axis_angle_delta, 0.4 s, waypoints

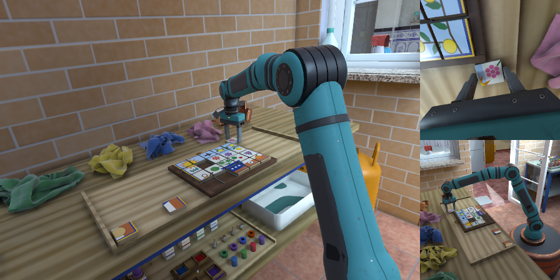R 825 -270 34, 0 0 -100, 98 20 0, 58. Camera -20 380 457, 79 -49 -37, -55 -83 -9

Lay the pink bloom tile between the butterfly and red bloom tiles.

position: 0.0 0.0 0.6; gripper: 4.6
